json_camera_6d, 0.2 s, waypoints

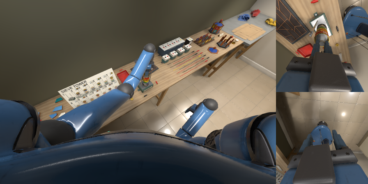R 429 184 745, 0 49 87, 73 60 -33, 69. L 76 -165 793, 0 49 87, -9 87 -49, 19. Base. Camera 839, 0 -48 -88
{"right": {"position": [0.429, 0.184, 0.745], "rotation": [0.681, -0.640, 0.356, 0.732, 0.595, -0.332], "gripper": 0.069}, "left": {"position": [0.076, -0.165, 0.793], "rotation": [0.996, 0.077, -0.044, -0.088, 0.868, -0.488], "gripper": 0.019}, "base": [0.000, 0.000, 0.000]}

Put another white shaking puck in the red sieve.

{"right": {"position": [0.429, 0.184, 0.744], "rotation": [0.678, -0.642, 0.359, 0.735, 0.593, -0.329], "gripper": 0.069}, "left": {"position": [0.076, -0.164, 0.801], "rotation": [0.995, 0.089, -0.049, -0.101, 0.870, -0.482], "gripper": 0.000}, "base": [0.000, 0.000, 0.000]}
